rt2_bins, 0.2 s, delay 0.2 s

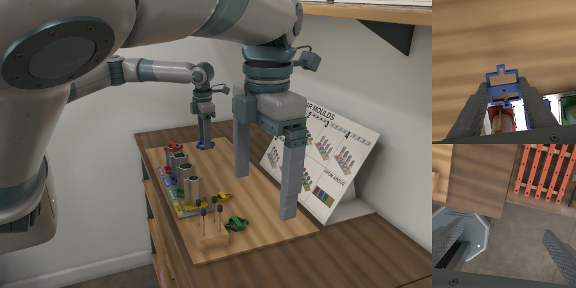R 454 -361 342, 0 0 -100, 0 -100 0, 128. L 641 328 115, 1 1 -100, -9 -100 -1, 48. Base. Camera 187 -776 638, 38 83 -41, 91 -42 -2

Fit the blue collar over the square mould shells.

0 128 128 128 128 128 128 0 99 116 137 128 128 128 177 128 128 128
